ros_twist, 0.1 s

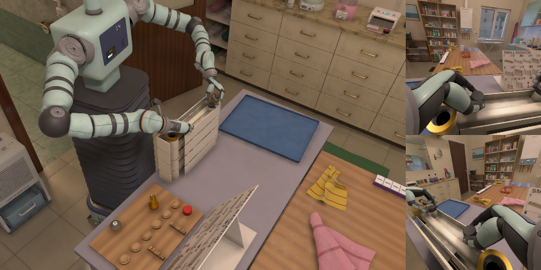R 453 -155 1096, -3 74 -67, 100 3 -1, 10, tips 12 24 104, 13 56 105, 5 36 58. L 497 15 1096, -4 -74 -67, -100 5 0, 11, tips 13 -22 104, 12 -55 105, 6 -37 58. Base. Camera 821 -1034 1968, -23 68 -69, 93 36 4

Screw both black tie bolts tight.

right_twist: {linear: {x: 0.002, y: -0.005, z: 0.001}, angular: {x: -0.09, y: -0.04, z: -0.73}}
right_gripper: {position: 0.000}
right_thumb: {thumb_x: 0.000, thumb_y: 0.000, thumb_z: 0.000}
right_index: {index_x: 0.000, index_y: 0.000, index_z: 0.000}
right_middle: {middle_x: 0.000, middle_y: 0.000, middle_z: -0.015}
left_twist: {linear: {x: -0.001, y: 0.003, z: -0.001}, angular: {x: 0.00, y: 0.01, z: -0.74}}
left_gripper: {position: 0.000}
left_thumb: {thumb_x: 0.000, thumb_y: 0.000, thumb_z: 0.000}
left_index: {index_x: 0.000, index_y: 0.000, index_z: 0.000}
left_middle: {middle_x: 0.000, middle_y: 0.000, middle_z: -0.015}
cmd_vel: {linear: {x: 0.000, y: 0.000}, angular: {z: 0.00}}
